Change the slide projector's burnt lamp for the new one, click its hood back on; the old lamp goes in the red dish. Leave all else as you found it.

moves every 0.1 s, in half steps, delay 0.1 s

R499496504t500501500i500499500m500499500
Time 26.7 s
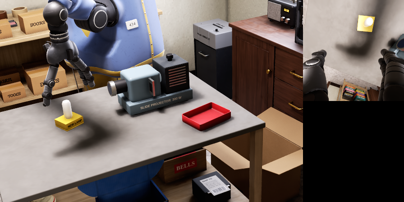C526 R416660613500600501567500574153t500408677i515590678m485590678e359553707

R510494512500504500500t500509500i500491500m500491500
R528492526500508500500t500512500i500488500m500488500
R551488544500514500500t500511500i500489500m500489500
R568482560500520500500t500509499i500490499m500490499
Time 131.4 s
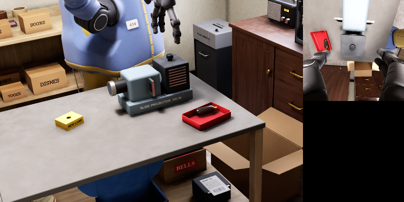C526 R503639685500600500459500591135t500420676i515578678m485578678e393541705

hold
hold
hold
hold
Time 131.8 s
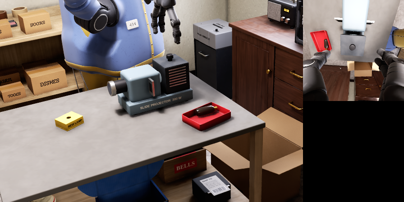C526 R503639685500600500459500591135t500420676i515578678m485578678e393541705

done
